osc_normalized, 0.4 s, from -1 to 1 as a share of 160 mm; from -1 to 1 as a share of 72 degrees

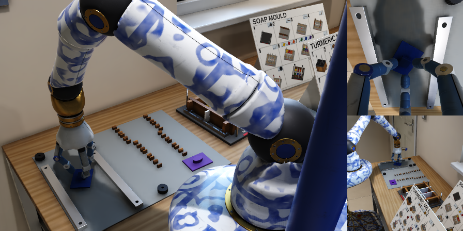R 527 123 43, -1 0 -100, -69 -73 0, 31, tips 0 -23 146, 20 12 147, -20 12 147. Base. Camera -131 470 662, 57 -62 -54, -73 -68 1

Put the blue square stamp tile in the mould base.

[0.000, 0.003, -0.096, 0.000, 0.000, 0.000, 0.57, 0.000, 0.000, 0.000, 0.000, 0.000, 0.000, 0.000, 0.000, 0.000, 0.000, 0.000, 0.000]
